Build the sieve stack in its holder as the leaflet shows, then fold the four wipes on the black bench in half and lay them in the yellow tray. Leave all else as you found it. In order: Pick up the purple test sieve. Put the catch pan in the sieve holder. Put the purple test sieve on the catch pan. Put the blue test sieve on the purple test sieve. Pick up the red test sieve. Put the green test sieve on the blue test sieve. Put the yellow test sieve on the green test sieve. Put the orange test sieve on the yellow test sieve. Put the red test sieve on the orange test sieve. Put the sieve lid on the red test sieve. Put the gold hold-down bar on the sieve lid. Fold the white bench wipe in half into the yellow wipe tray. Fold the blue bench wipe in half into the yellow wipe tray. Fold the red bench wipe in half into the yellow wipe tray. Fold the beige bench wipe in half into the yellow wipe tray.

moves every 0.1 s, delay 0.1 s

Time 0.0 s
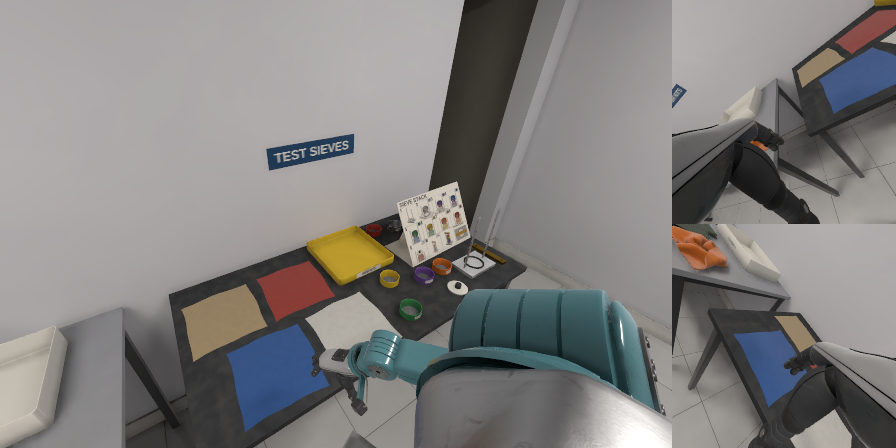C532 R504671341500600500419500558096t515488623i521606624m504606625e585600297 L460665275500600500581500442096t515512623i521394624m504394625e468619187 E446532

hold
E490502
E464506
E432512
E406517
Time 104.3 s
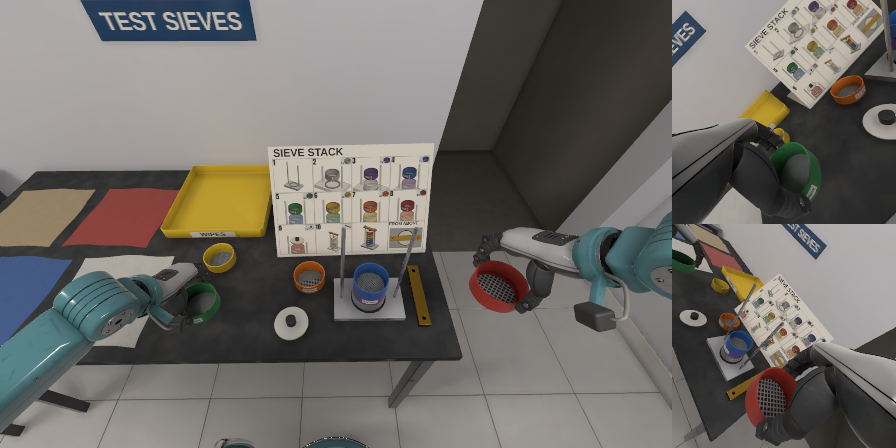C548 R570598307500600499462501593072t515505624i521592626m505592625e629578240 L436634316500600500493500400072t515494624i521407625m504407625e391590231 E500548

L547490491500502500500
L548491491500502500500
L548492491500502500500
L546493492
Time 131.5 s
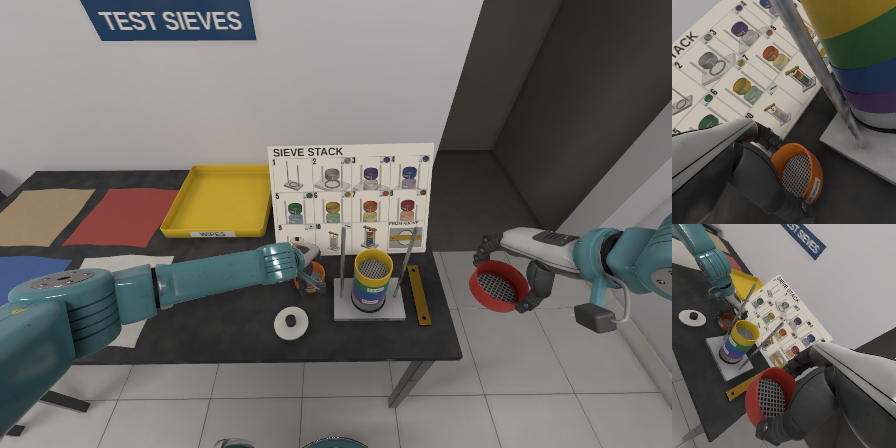C548 R570598307500600500462500593073t515505624i521592626m504592626e629578239 L488657347500600500475500403083t515503625i521405626m504404625e424582286 E500548

Lt500497500m500505500
Lt500496500i500503500m500505500
Lt500501500m499500500
Lt500499500i500498500
Lt500491501i500502501m500503500
Lt501482500i500509500m501506499
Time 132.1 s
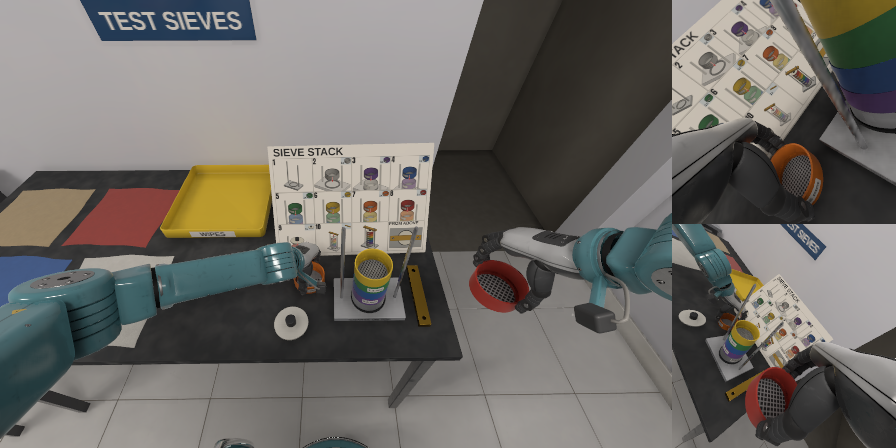C548 R570598307500600500462500593073t515505624i521592626m504592626e629578240 L488657347500600500475500403077t515500624i521408626m504408625e424582286 E500548

Lt501478499i500514500m501509499
hold
Lt500479499m500510499
Li499513500
hold
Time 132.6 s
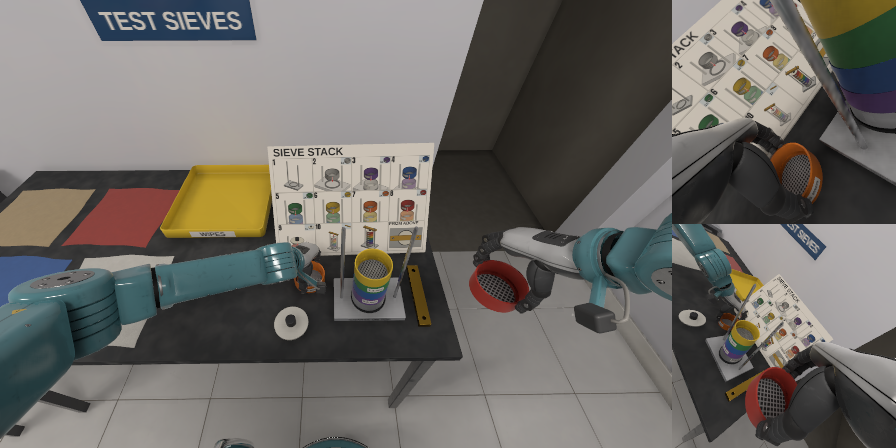C548 R570598307500600500462500593073t515505624i521592626m504592626e629578240 L488657347500600500475500403072t515497625i521409626m504409625e424582286 E500548

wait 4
L500488499
L499477498
L498473498
L499474497
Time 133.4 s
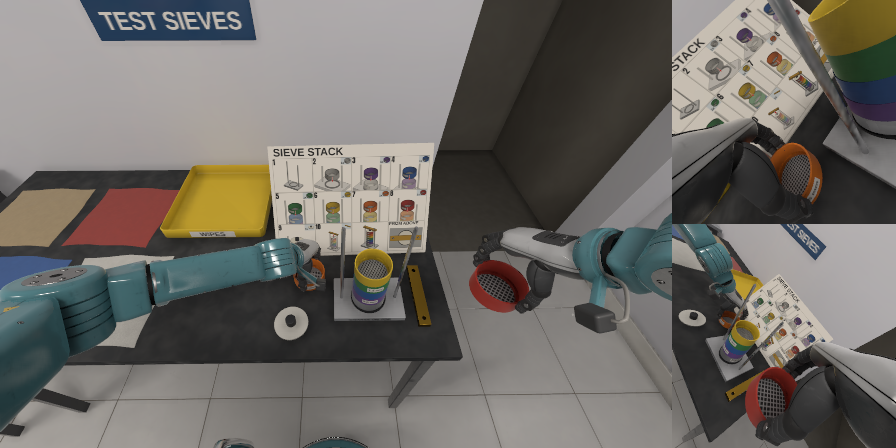C548 R570598307500600500462500593073t515505624i521592626m504592626e629578239 L488652346500600500475500403072t515497625i521409626m504409625e422580287 E500548

L500474495
L500476493
L500476488500499500500e490490502
L500477482499498500500e490491501
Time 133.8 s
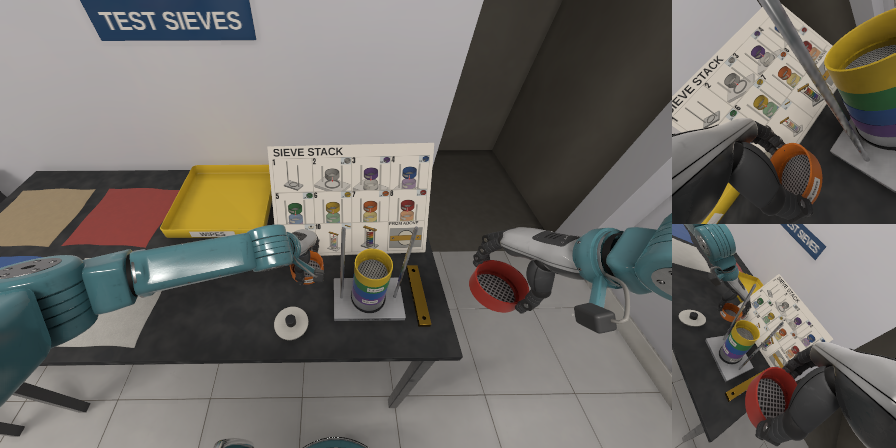C548 R570598307500600500462500593073t515505624i521592626m504592626e629578239 L488641344500600501475501403072t515497625i521409626m504409625e417577287 E500548

L501477476499498500500e490493498
L502477472500498500500e491496497
L502478469500498500500e492497497
L502478468499498500500e494498498
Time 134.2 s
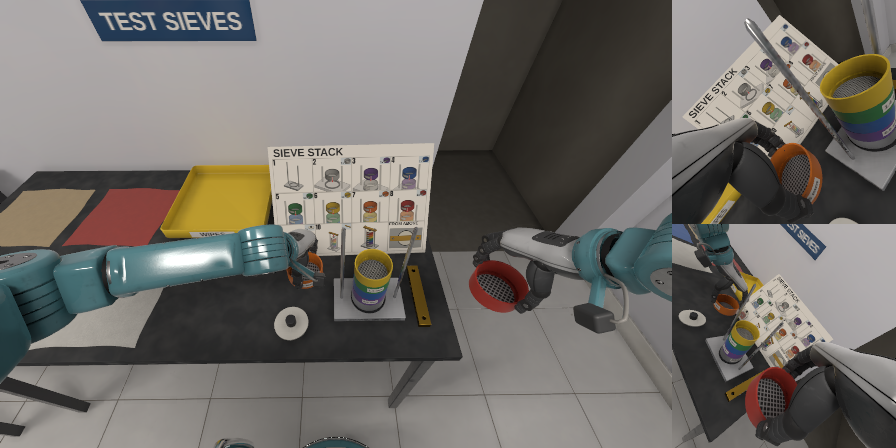C548 R570598307500600500462500593073t515505624i521592626m504592626e629578239 L488631335500600501478501402072t515497625i521409626m504409625e413574287 E500548

L504478468499497501500e499499500
L507478466500496501500e505501503
L513478465500495500500e513504505
L517480465499495500500e521506508
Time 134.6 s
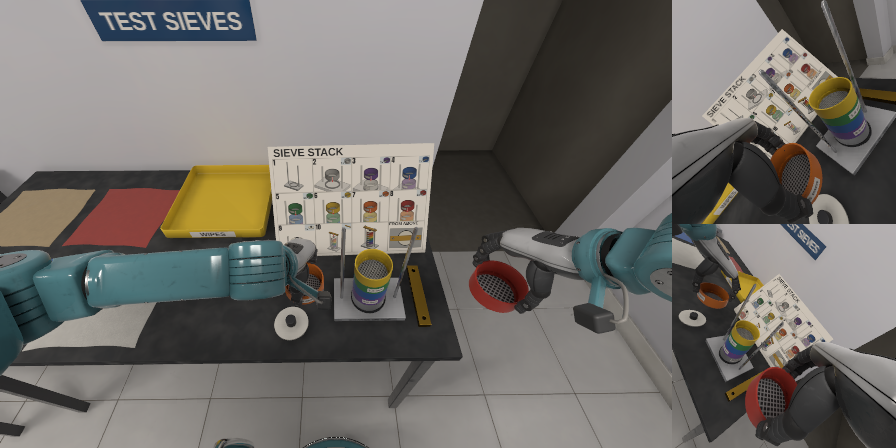C548 R570598307500600500462500593073t515505624i521592626m504592626e629578239 L490622320500600501482501402072t515497625i521409626m504409625e412573287 E500548

L522483470499495500500
L525487477500495501500
L531490485500496501500
L536494491500496500500
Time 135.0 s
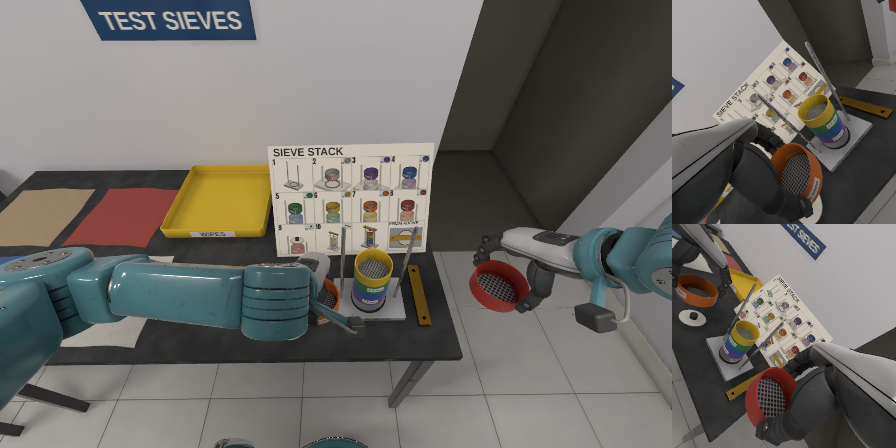C548 R570598307500600500462500593073t515505624i521592626m504592626e629578240 L498614308500600500490500401072t515497625i521409626m504409625e423576290 E500548

L539496495499496500500
L538497498499496500500e544500504
L534498505500496500500e537496503
L529500514501496500500e529495502
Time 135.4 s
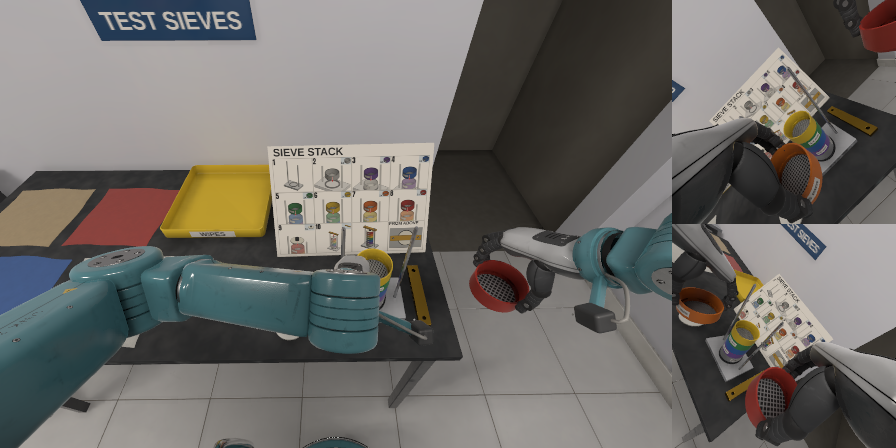C548 R570598307500600500462500593073t515505624i521592626m504592626e629578240 L514612305500600499496499400072t515497625i521409626m504409625e442578293 E500548

L523501524500497500500e521494503
L516500529500497500500e514493504
L508500530e506493504
L503500528e500493503
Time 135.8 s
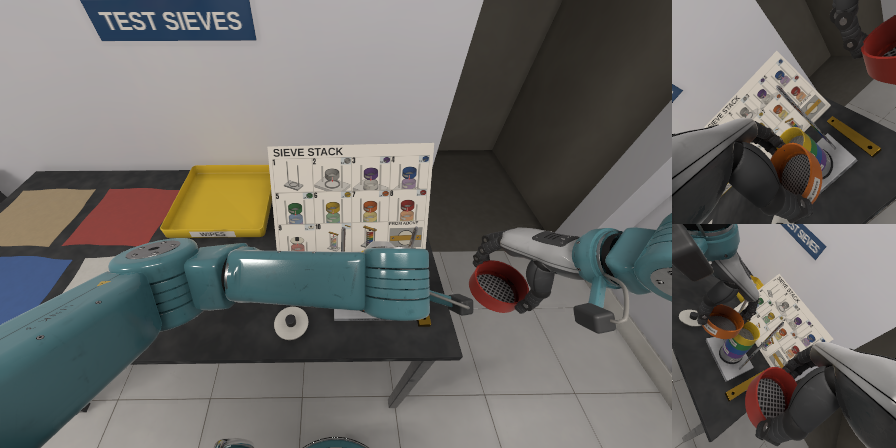C548 R570598307500600500462500593073t515505624i521592626m504592626e629578239 L524612314499600499502499400072t515497625i521409626m504409625e453576294 E500548

L500501527e498494503
L500501527e498494504
L500501527e499494504
L499501526e500494503
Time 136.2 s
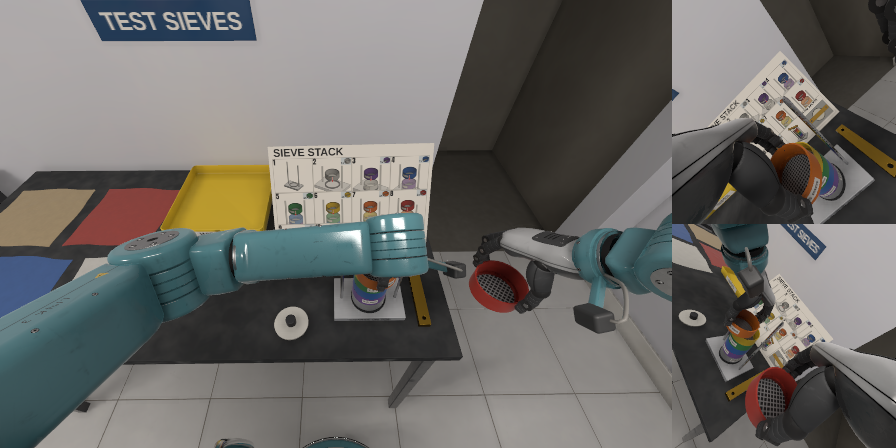C548 R570598307500600500462500593073t515505624i521592626m504592626e629578240 L525613326499600499502499400072t515497625i521409626m504409625e453573296 E500548

L499501516
hold
hold
hold
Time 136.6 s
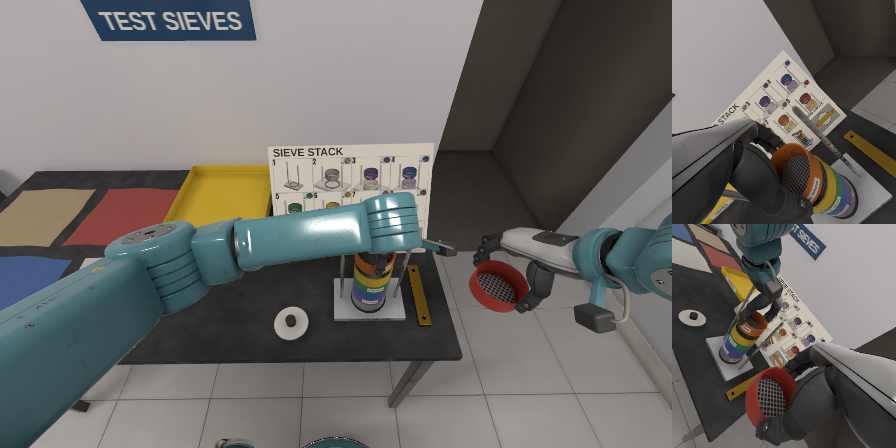C548 R570598307500600500462500593073t515505624i521592626m504592626e629578239 L525613333500600500502500400072t515497625i521409626m504409625e453571296 E500548

hold
L500502500
L501503500
L501504501
L501505501499500500500
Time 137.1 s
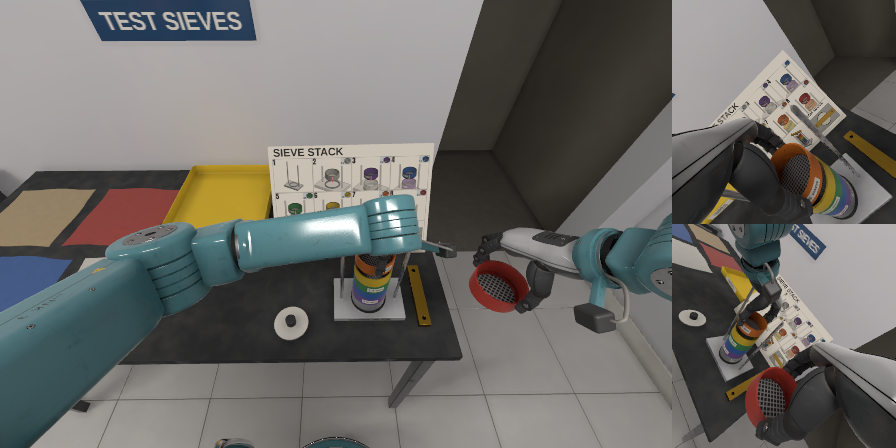C548 R570598307500600500462500593073t515505624i521592626m504592626e629578239 L525614333500600500502500400072t515497625i521409626m504409625e453572296 E500548

L500505500
L500505499
L500505500
L500504500
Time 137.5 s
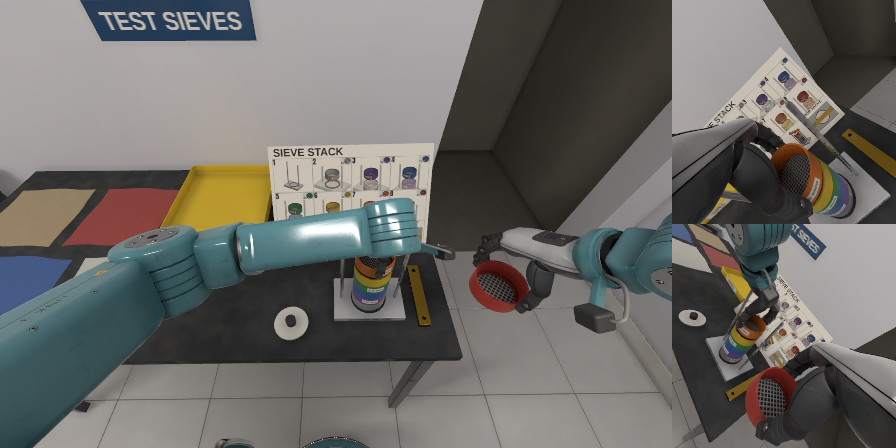C548 R570598307500600500462500593073t515505624i521592626m504592626e629578239 L525616333500600499502499400072t515497625i521409626m504409625e454572296 E500548

L500504500
L500505500
L500505500
L500504500
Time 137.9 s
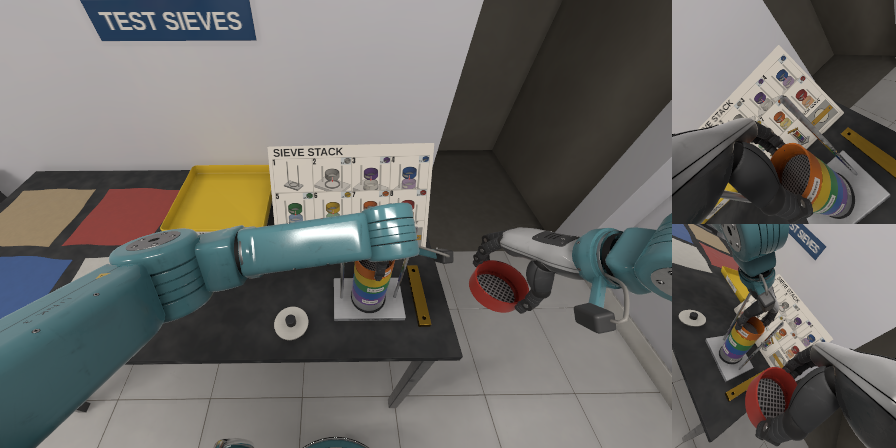C548 R570598307500600500462500593073t515505624i521592626m504592626e629578239 L525618333500600499502499400072t515497625i521409626m504409625e454573295 E500548

hold
L500502500
hold
hold
L500500500500500500500
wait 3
L500500500
hold
hold
Lt502478499m500509500
Lt501485500i500508500m500506500
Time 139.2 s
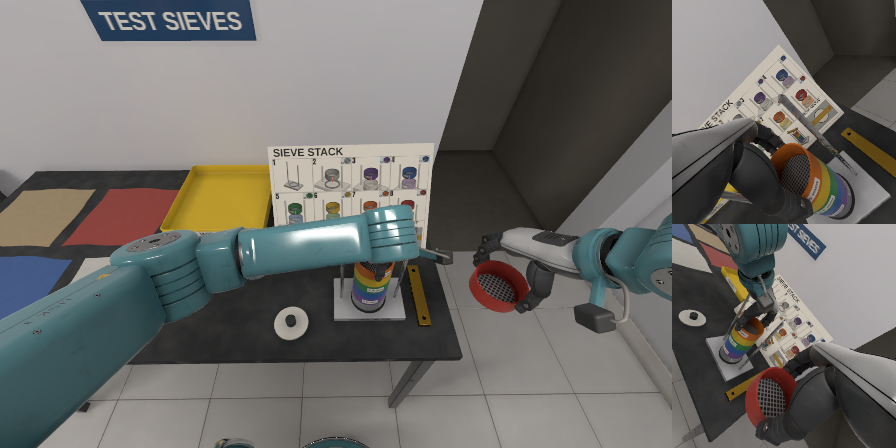C548 R570598307500600500462500593073t515505624i521592626m504592626e629578239 L526618334500600499502499400072t515497624i521409626m504410625e454574295 E500548

Lt500496500i500502500m500502500
Lt499501500i500499500m500499500
Lt499501500i500499500m500499500
Lt500501500i500498500m500498500
Lt500502500i500498500m500497500
Lt500506500i500494500m500493500
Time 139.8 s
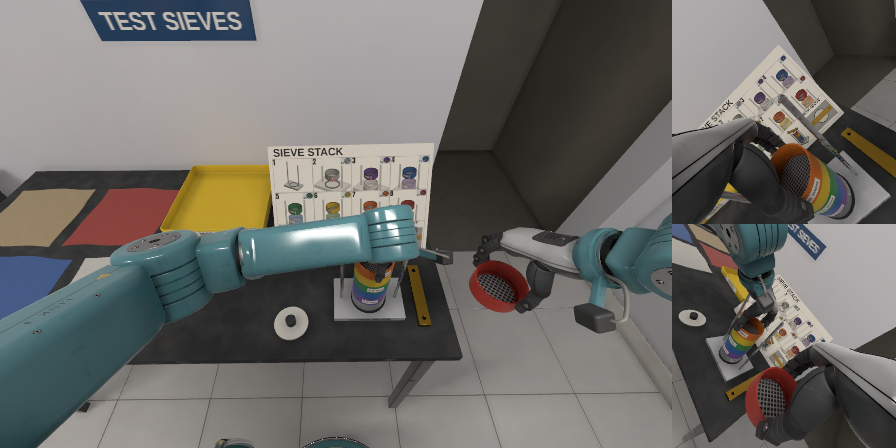C548 R570598307500600500462500593073t515505624i521592626m504592626e629578239 L526618334500600499502499400077t515500624i521407625m503408625e454574295 E500548

Lt500509500i500494501m501491500
hold
Li500497500
hold
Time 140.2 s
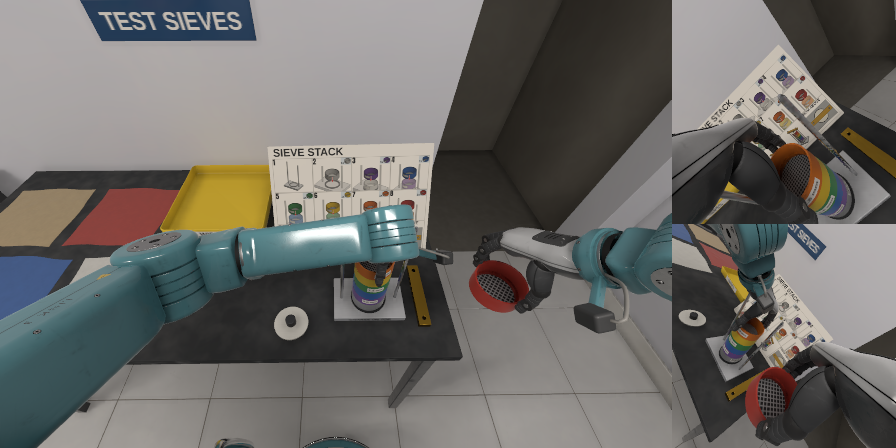C548 R570598307500600500462500593073t515505624i521592626m504592626e629578239 L526618333500600499502499400094t515508624i521400626m504399625e454574295 E500548

Li500498499
hold
hold
L500497500
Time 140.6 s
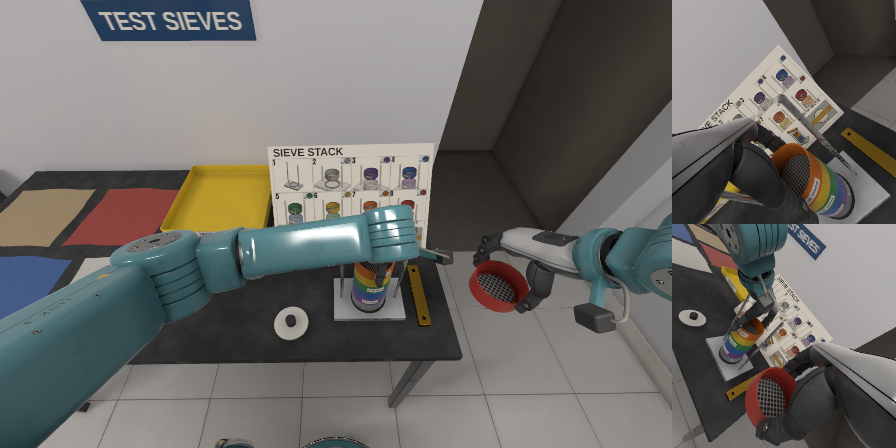C548 R570598307500600500462500593073t515505624i521592626m504592626e629578239 L526618333500600499502499400094t515509624i521401626m504398625e454574295 E500548

L499486500i500496499
L499476499
L499479495
L499488488501499500500
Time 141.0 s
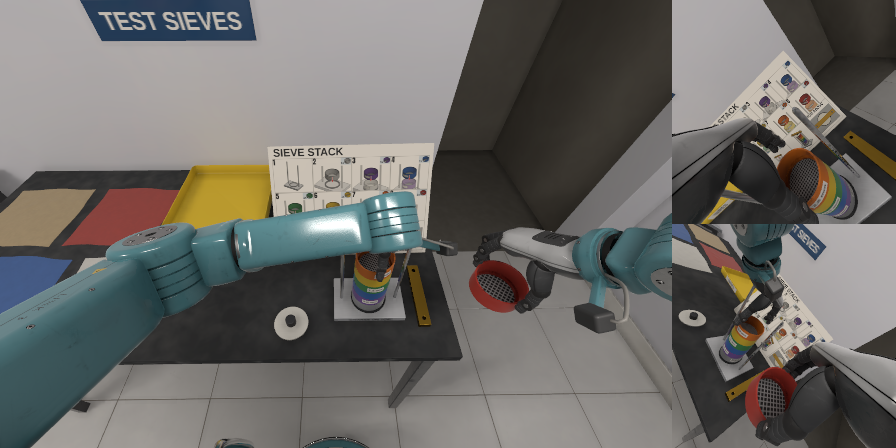C548 R570598307500600500462500593073t515505624i521592626m504592626e629578239 L525613333500600499502499400095t515509624i521399626m504398625e453572296 E500548

L499494475
L499496463500500500500
L497498459499501500500e498507497
L493500460499503500500e494507497
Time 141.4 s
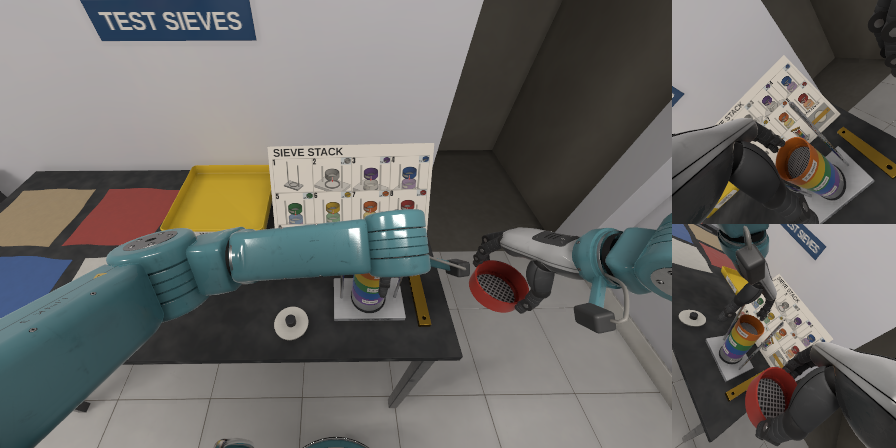C548 R570598307500600500462500593073t515505624i521592626m504592626e629578239 L525609321500600500502500400096t515509624i521398625m504398625e453573295 E500548

L482502462500505501500e484509496
L471504467500506501500e472503499
L464507479499506500500e461494503
L462510492499506500500e455494500
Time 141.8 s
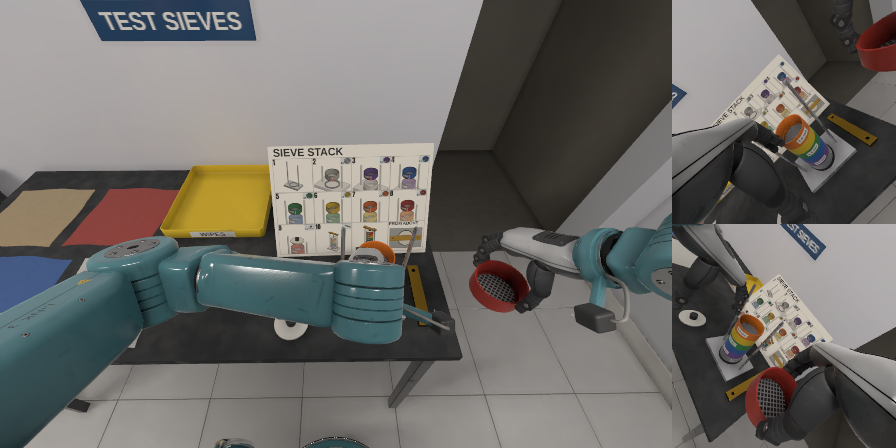C548 R570598307500600500462500593073t515505624i521592626m504592626e629578240 L516610306500600501495501400096t515509624i521398625m504398625e446576294 E500548

L460515501499507501500e450497494
L458519505499507501500e446498488
L458524506499506500500e447498483
R499501501 L462526507500506500500e452502478
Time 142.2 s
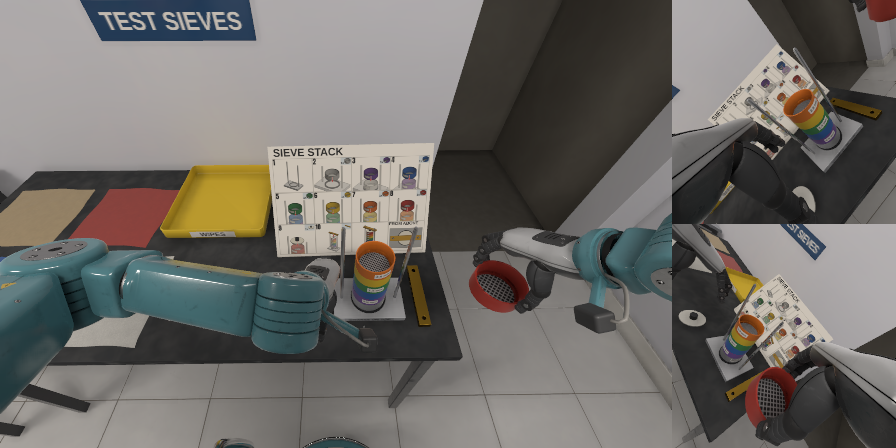C548 R570598307500600500462500593073t515505624i521592626m504592626e629578239 L498617306500600500485500401096t515509624i521398625m504398625e425574292 E500548

R494505505500499500500 L468526508500505500500
R489509508500497500500t500524498i500485500m500490499 L474526509500504500500
R486510509500496500500 L480526510500503500500
R485509507500497500500 L483527510
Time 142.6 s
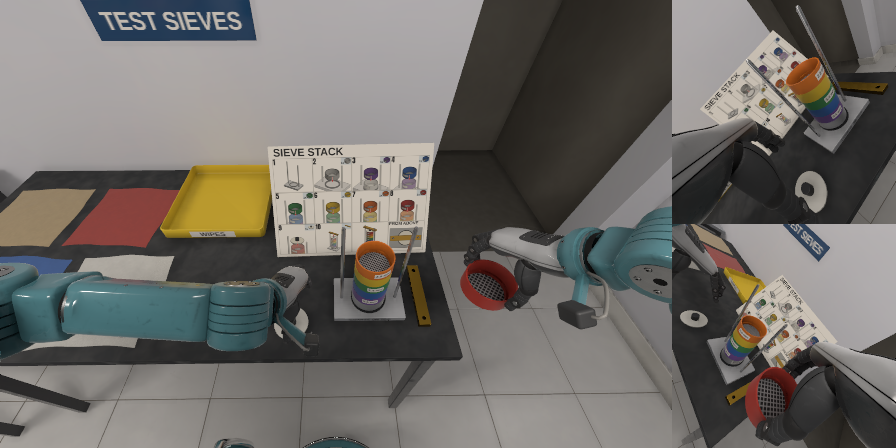C548 R567600310500600500460500592072t515505624i521592626m504592626e627580242 L485628310500600500478500402096t515509624i521398625m504398625e407574283 E500548

R482508504 L486527511
R480508502 L489528512
R477507502500501500500 L491528512500501500500
R475506501500502500500 L493526511e500503497
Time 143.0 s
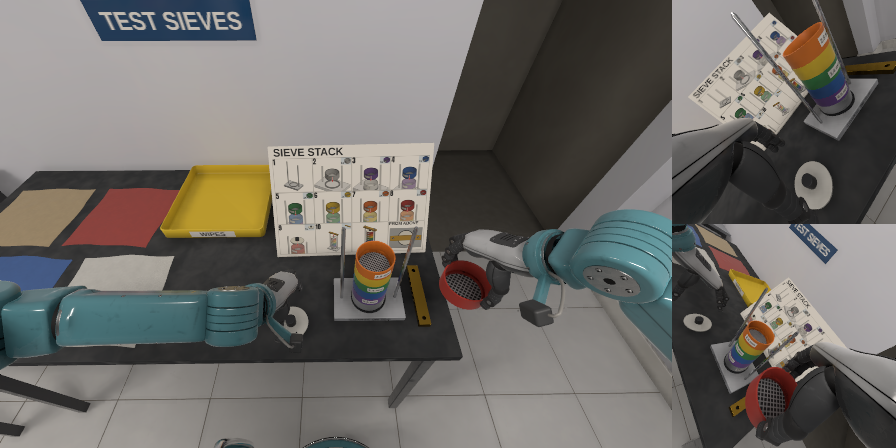C548 R559604311500600500458500591072t515505624i521592626m504592626e622585247 L480640315500600500477500403096t515509624i521398625m504398625e403576278 E500548

R473504501 L496515507
R472503501500502500500 L499504502
R470501501500506500500
R469500502501509500500
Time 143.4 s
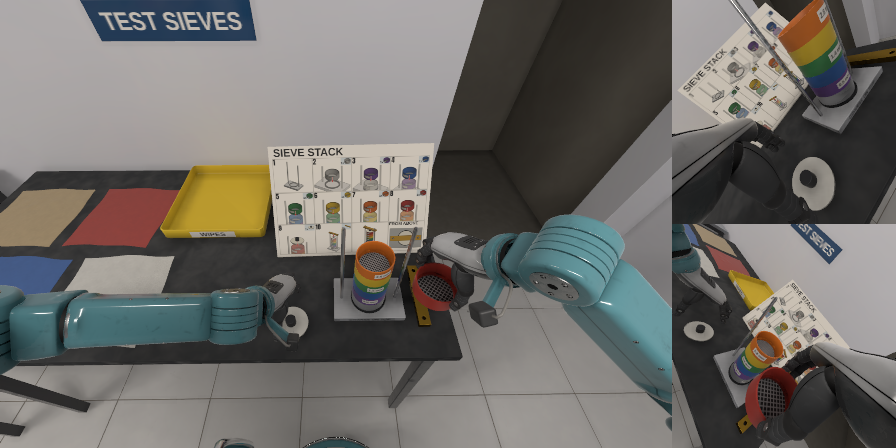C548 R547606312500600499462501592072t515505624i521592626m504592626e612592254 L478646317500600500476500403096t515509624i521398625m504398625e403577278 E500548

R469500503501511500500
R471500504500511500500
R474500506500511500500
R477499509500511500500
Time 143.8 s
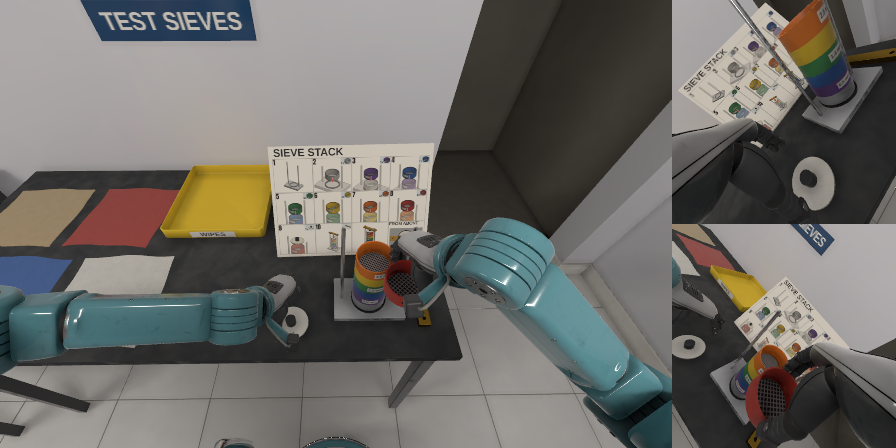C548 R534606313500600500477500597072t515505624i521592626m504592626e597598263 L478646317500600500476500403096t515509624i521398625m504398625e403577277 E500548

R480498515500511500500
R483498520500510500500
R489499522500508500500
R494500522500506500500
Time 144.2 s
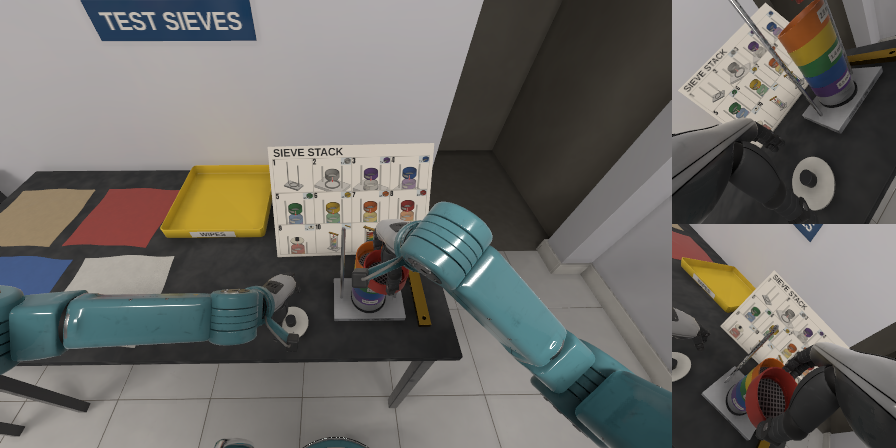C548 R526605320500600499493501600072t515505624i521592626m504592626e584599270 L478646317500600500476500403096t515509624i521398625m504398625e403577277 E500548

R497500521
R498500521501501500500
R499500520501501500500t502524498
R499500518
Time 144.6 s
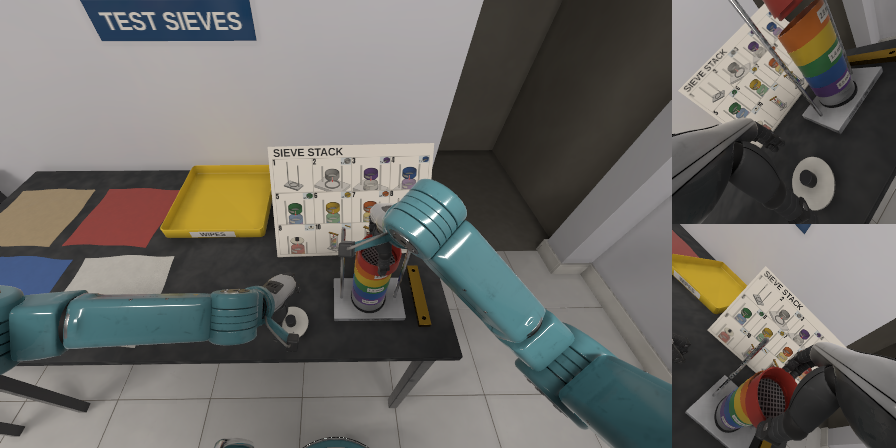C548 R525606328500600499497501600072t515505624i521592626m504592626e579597274 L478646317500600500476500403096t515509624i521398625m504398625e403577277 E500548

R500499511
hold
hold
hold
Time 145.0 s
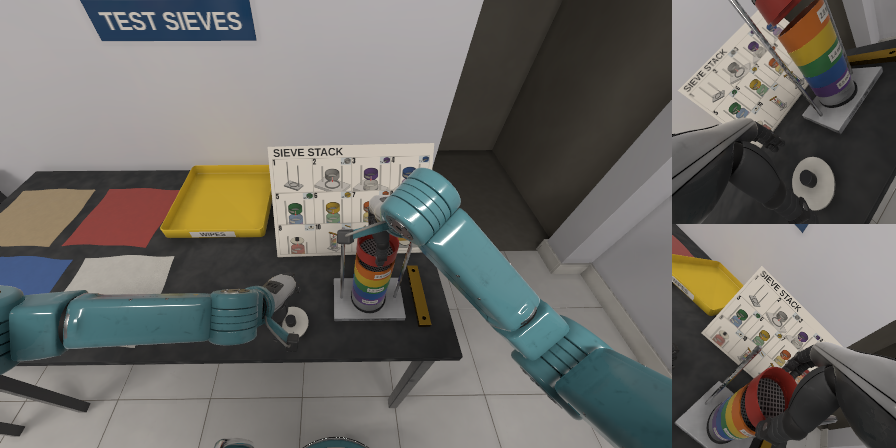C548 R525605333500600500498500600072t516505624i521592626m504592626e578596276 L478646317500600500476500403096t515509624i521398625m504398625e403577277 E500548

R500502500
R500503500500500499500
R500504500500501498500
R500504500
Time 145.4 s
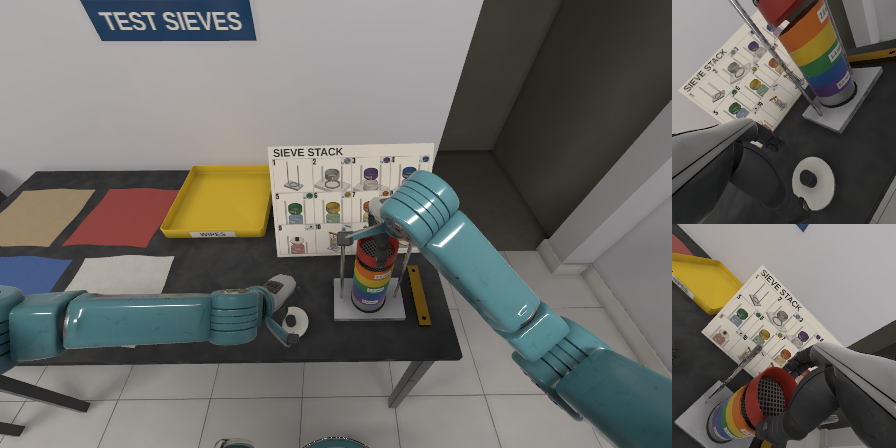C548 R525606333501600500498500600072t516505624i521592626m504592626e578596276 L478646317500600500476500403096t515509624i521398625m504398625e403577277 E500548

R499505500500500499500
R500505500
R500505500500500499500
R500504500
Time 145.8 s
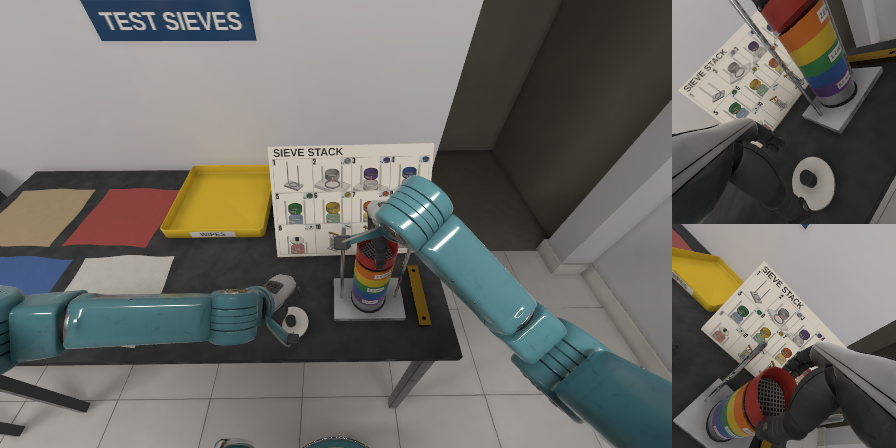C548 R525608333503600500498500600072t516505624i521592626m504592626e578596276 L478646317500600500476500403096t515509624i521398625m504398625e403577277 E500548

R500504500
R500504500
R500504500
R500504500
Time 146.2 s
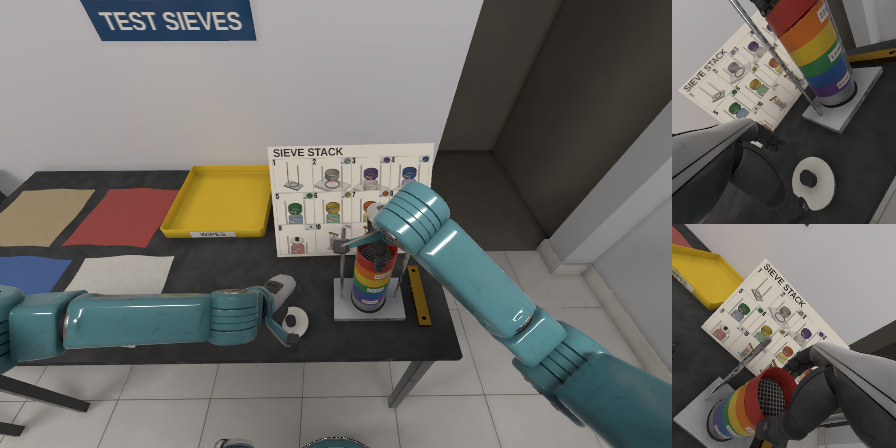C548 R525610333503600500498500600072t516505624i521592626m504592626e578597275 L478646317500600500476500403096t515509624i521398625m504398625e403577277 E500548

R500503500
R500502500t500524498
hold
hold
R500500500
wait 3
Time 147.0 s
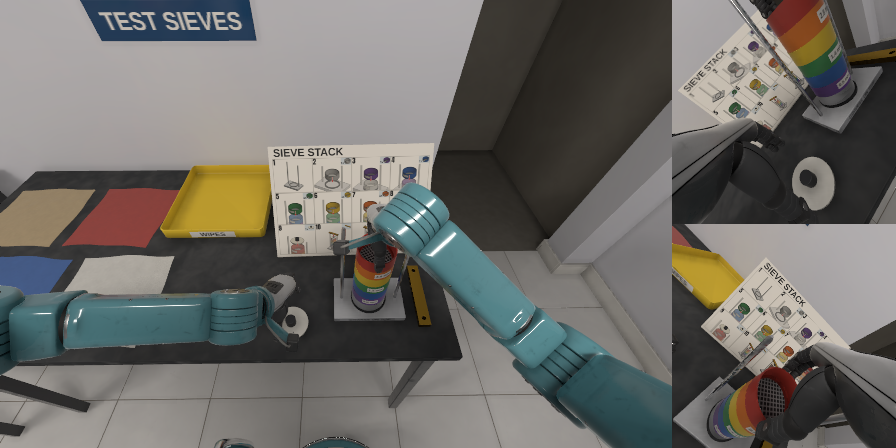C548 R525611333503600500498500600072t516505624i521592626m504592626e579597275 L478646317500600500476500403096t515509624i521398625m504398625e403577277 E500548

Rt500520499i499488500m501493499 L500501501t500497500m500503500
Rt500507500i500496500m500497500 L500503501t500492500i500506500m500508500
Rt500499500i500501500m500501500 L501505501t500488500i500510500m500513500
Rt500499500 L501505500t500488500i500510499m500512500
Rt500499500i500502500m500502500 L501506500t500488500i500510499m500512500
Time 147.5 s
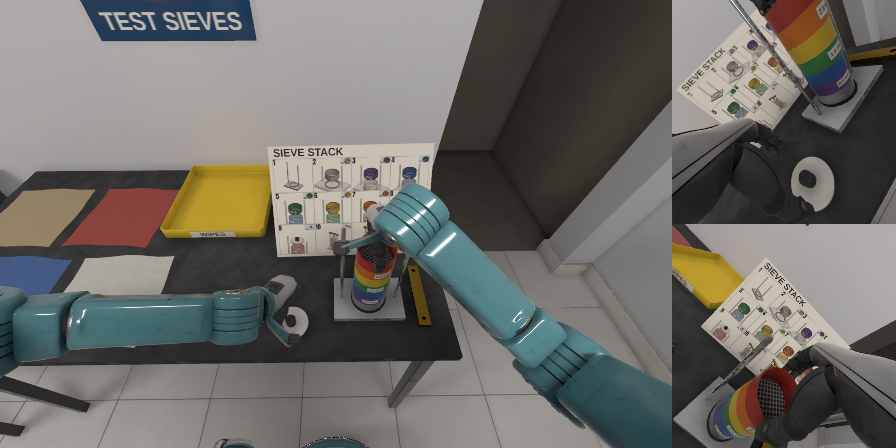C548 R525611333503600500498500600075t516503624i521593625m504593625e579597275 L478647317500600500476500403081t515501624i521404626m504406625e404578277 E500548

R500499500t500498500i500502500m500502500 L501507500t500487500i500511500m500512500
R500491500500500501500t500495500i500505500m500505500 L501507501t500488500i500513500m500511500
R500483500500500502500t500489500i500507500m500510500 L501508501t500498500i500503500m499500500
R501482499500499502500t500491500i500505500m500507500 L501508501t500492499i500506500m500502500
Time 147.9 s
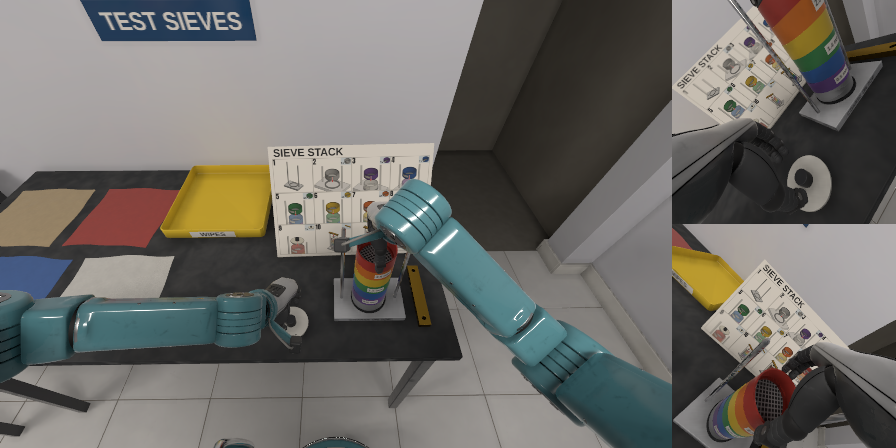C548 R525608333502600500498500600084t516499624i521598625m504597626e578597275 L479650318500600500476500403048t515485624i521420625m504422625e405579277 E500548

R501485495499498502500i500503500m500503500 L500509500t500498500m500503500
R501491484499497501500i499500500 L500509500t500501500i500502500m500501500
R502496473500497500500t500501500 L500508500t500494499i500505499m500503499
R503499469500497500500i500499500 L500507500t500499500i500501500m500501500
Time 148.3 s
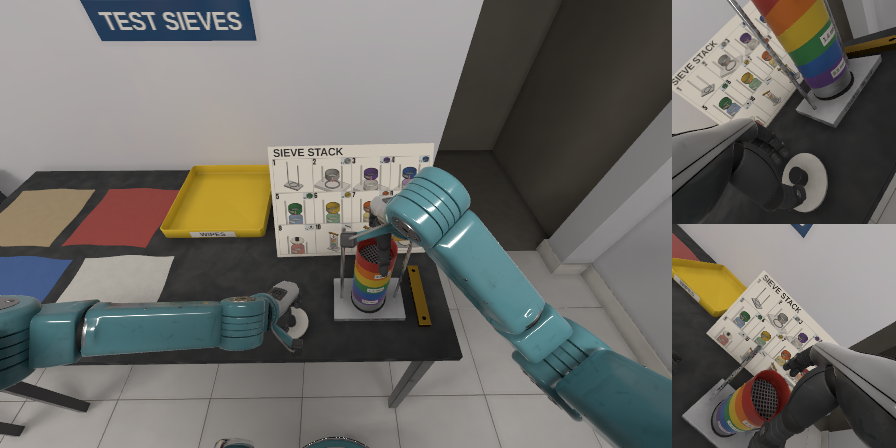C548 R525603330500600499496501600096t516491624i521602625m504602626e578596276 L479653318500600500476500403044t515482624i521423625m504423625e406581276 E500548

R502499472 L500507500t500493499i500504500m500503500
R501500483 L500506500t500502501i500499501m500501501
L500505500
L500504500
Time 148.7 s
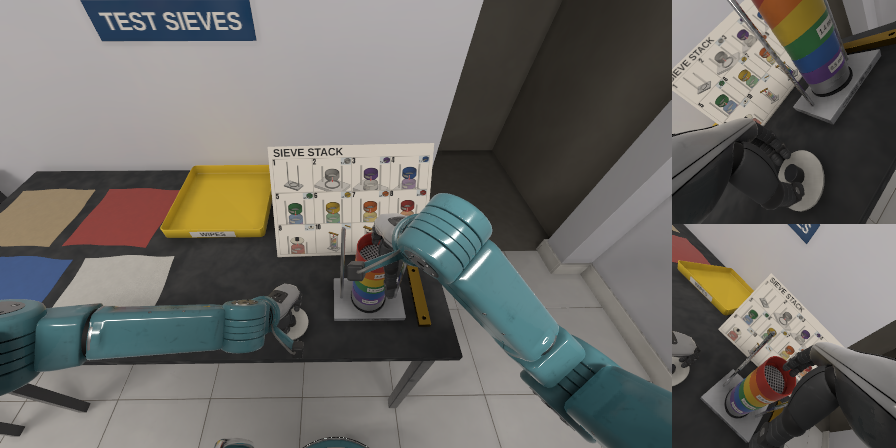C548 R526603319500600500493500600095t516492624i521601625m504602626e581599271 L479656318500600500476500403039t515479624i521426626m504425625e406582276 E500548

L500504500
hold
hold
L500500500
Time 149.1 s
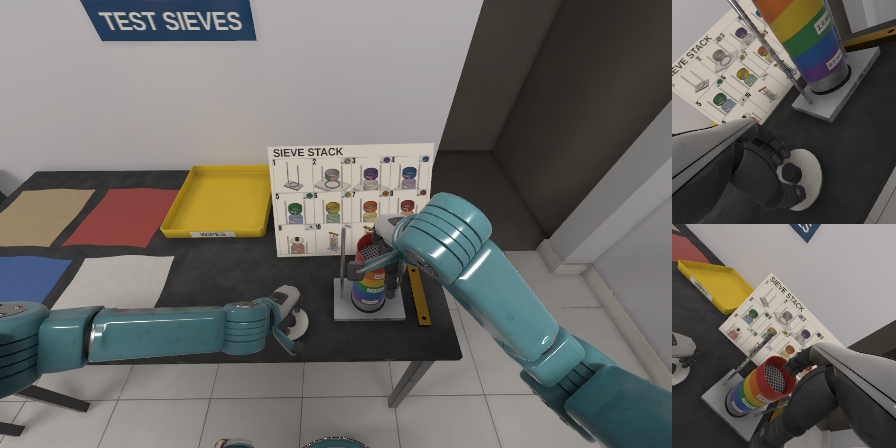C548 R526603319500600499493501600095t516492624i521601625m504602626e581599271 L479658318500600500476500403041t515481625i521425626m504425626e407583276 E500548

hold
Lt500496500i500504500m500503500
Lt500494500i500506500m500506500
Lt500494500i500506500
Lt500494500i500507500m500506500
Lt500495500i500507500m500506500
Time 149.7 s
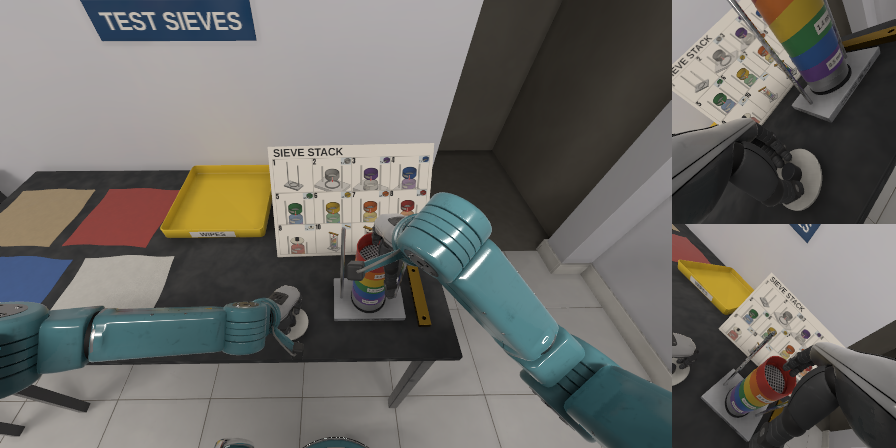C548 R526603319500600499493501600095t516492624i521601625m504602626e581599271 L479658318500600500476500403030t515476625i521431626m504430626e407583276 E500548

Lt500495500i500507500m500506500
Lt500495500i500507500m500506500
Lt500495500i500503500m500506500
Lt500500499i500501499m500506499
